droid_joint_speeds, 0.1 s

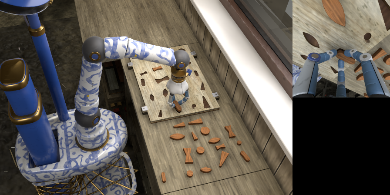R joints -36 9 -45 103 7 72 70, 448 -32 843, 0 0 -100, 16 -99 0, 22, tips 0 -21 147, 16 8 146, -16 9 147. Torso joints 274. Base. Camera 90 -921 1943, 16 64 -75, 97 -25 0

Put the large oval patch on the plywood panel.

[0.01, 0.02, 0.01, 0.06, 0.02, -0.08, -0.02, 0.95, 0.000, 0.000, 0.000, 0.000, 0.000, 0.000, 0.000, 0.000, 0.000, 0.000, 0.000, 0.000, 0.00]
